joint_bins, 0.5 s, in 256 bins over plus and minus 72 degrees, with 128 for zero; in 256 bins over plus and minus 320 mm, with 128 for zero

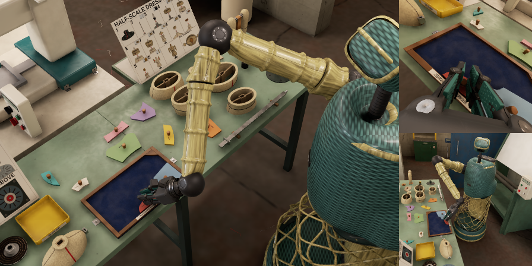R joints 114 1 53 108 55 70 127, 749 150 810, 75 -9 -65, -12 -99 -1, 14. Torso joints 520. Camera 385 977 2176, 13 -64 -76, -99 -17 -2

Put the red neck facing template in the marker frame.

127 128 127 129 127 128 129 0 128
